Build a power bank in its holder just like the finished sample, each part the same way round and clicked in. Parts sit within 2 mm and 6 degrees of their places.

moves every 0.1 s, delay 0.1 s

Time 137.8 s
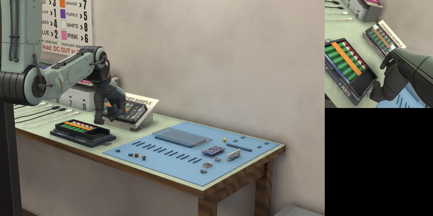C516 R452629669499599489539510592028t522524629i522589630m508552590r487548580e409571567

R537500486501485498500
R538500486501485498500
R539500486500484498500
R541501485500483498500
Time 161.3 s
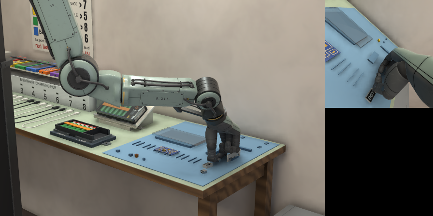C516 R537643620497600495557505582002t522541629i524571631m508553590r487548579e442569585

Rt500500499i500498499
Rt500503497i500495497m500500497r500500498
Rt501507495i502492494m500499496r500500496
Rt501509495i502492495m500500496
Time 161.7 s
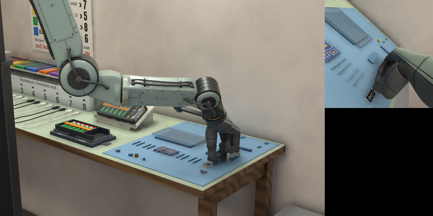C516 R537643620497600495557505582001t522541629i524570631m508553589r487548579e442569585

R500496500t501510495i502491495m500500496r500500496
R499489500t500510496m500500496r500500497
R494482503500495500500m500500496r500500497
R485478507500487500500m500500496r500501497
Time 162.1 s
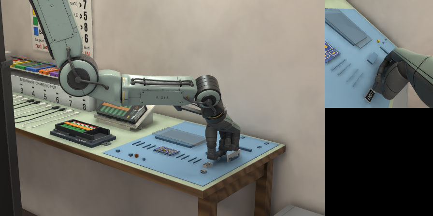C516 R537641620497600495557505582001t523541628i525570631m508553583r487549574e441569585

R473480513500476500500
R460487519500465500500i501490495m500500497r500501497
R452494523500458501500
R450499525500456502500m500501497r500501498
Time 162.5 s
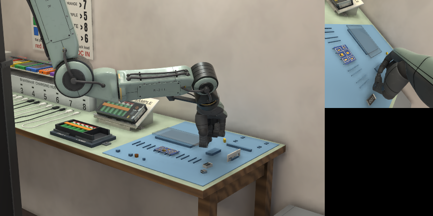C516 R526633625500600495526505596001t523541629i524570631m508553579r487550570e438570585

R451500524500456502500
R452501523500457501500r500502499
R457502521500461501500
R463504517500468502500
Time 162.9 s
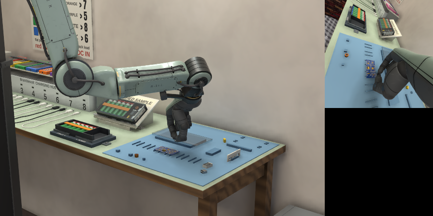C516 R505632636504600495462506592001t522541629i524570631m508554576r487551568e437570588

R474506512500477502500
R487510506500488502500
R495509502500495502500
hold
